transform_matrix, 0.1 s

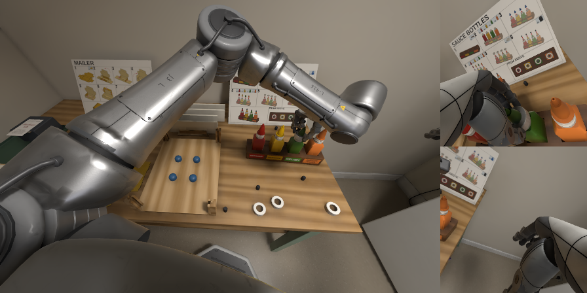R 538 -440 247, 0 0 -100, 100 0 0, 104, tips 9 -10 133, 25 112 135, 6 113 135, -11 113 131. L 623 -135 137, 0 1 -100, -82 -58 0, 34, tips 14 -23 134, 26 -73 136, 7 -73 135, -11 -47 60. Base. Camera 129 22 531, 62 22 -75, 33 -94 0
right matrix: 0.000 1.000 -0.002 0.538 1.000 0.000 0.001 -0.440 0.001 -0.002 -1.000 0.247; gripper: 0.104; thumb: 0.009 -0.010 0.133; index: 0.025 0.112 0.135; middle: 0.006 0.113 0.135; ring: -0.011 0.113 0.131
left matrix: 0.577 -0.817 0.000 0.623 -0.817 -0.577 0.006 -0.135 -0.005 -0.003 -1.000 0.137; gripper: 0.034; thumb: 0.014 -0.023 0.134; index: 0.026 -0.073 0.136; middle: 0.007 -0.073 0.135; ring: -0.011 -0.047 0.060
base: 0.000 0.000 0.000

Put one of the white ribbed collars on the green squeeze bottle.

right matrix: 0.000 1.000 -0.002 0.538 1.000 0.000 0.000 -0.439 0.000 -0.002 -1.000 0.247; middle: 0.007 0.113 0.135
left matrix: 0.146 -0.989 -0.003 0.624 -0.989 -0.146 0.000 -0.134 0.000 0.003 -1.000 0.136; gripper: 0.019; thumb: 0.013 -0.045 0.129; index: 0.024 -0.063 0.133; middle: 0.006 -0.063 0.132
